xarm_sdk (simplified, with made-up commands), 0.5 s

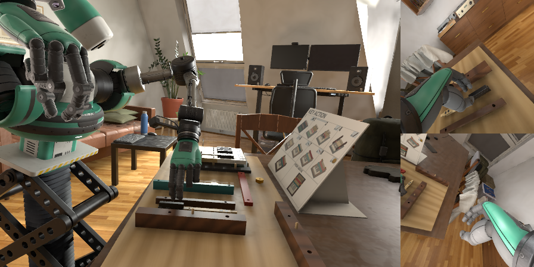R 421 -382 303, 1 0 -100, 100 -1 1, 21, tips 15 29 125, 24 65 126, 7 65 126, -10 40 66, -21 39 60. L 486 -82 64, 1 -5 -100, -25 97 -5, 18, tips 15 -31 124, 24 -63 125, 6 -63 125, -10 -40 66, -21 -39 59. Base. Camera 712 -678 352, -27 94 -20, 96 29 5
right.set_servo_cartesian([421.3, -382.5, 302.8, 179.2, -0.2, 89.3])
right.set_gripper_position(183)
right.move_thumb(15.1, 28.9, 124.9)
right.move_index(24.0, 64.5, 125.7)
right.move_middle(6.5, 64.6, 125.9)
right.move_ring(-9.9, 40.2, 66.2)
right.move_little(-21.0, 39.3, 59.8)
left.set_servo_cartesian([485.8, -81.9, 64.5, -176.9, -0.2, -165.4])
left.set_gripper_position(158)
left.move_thumb(14.7, -30.5, 124.3)
left.move_index(24.0, -63.3, 125.2)
left.move_middle(6.0, -63.4, 124.9)
left.move_ring(-9.7, -40.0, 65.8)
left.move_little(-21.2, -39.5, 59.1)
base.move(0.0, 0.0, 0.0)

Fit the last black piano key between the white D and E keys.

right.set_servo_cartesian([421.2, -382.6, 302.7, 179.2, -0.2, 89.3])
right.set_gripper_position(185)
right.move_index(24.0, 64.9, 125.6)
right.move_ring(-9.9, 40.3, 65.5)
right.move_little(-21.7, 39.4, 59.4)
left.set_servo_cartesian([490.1, -83.9, 48.2, -176.6, 0.0, -165.3])
left.set_gripper_position(157)
left.move_thumb(14.8, -30.4, 124.3)
left.move_ring(-9.8, -40.0, 65.7)
left.move_little(-21.7, -39.6, 58.3)
base.move(0.1, -0.1, 0.0)
